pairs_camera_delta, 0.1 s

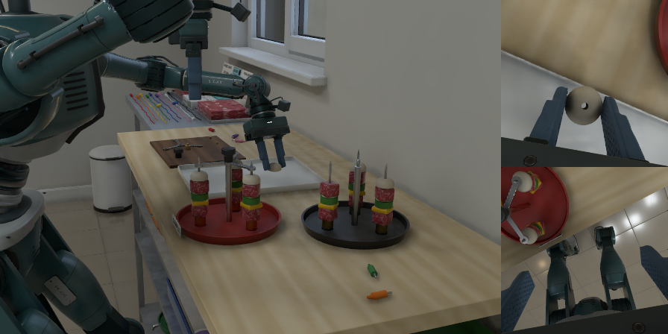R -99 -144 1016, -1 95 30, 7 30 -95, 110. L 62 -7 1455, 21 97 -13, -88 14 -45, 36. Base. Camera 499, 0 -95 -30

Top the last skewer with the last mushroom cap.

R: position x=+0 y=+0 z=+0 | L: position x=+17 y=-14 z=-47 rotation rx=+0.0 ry=+0.5 rz=+0.1 grip=-3 | base forward=+0 left=+0 turn_left=+0.0
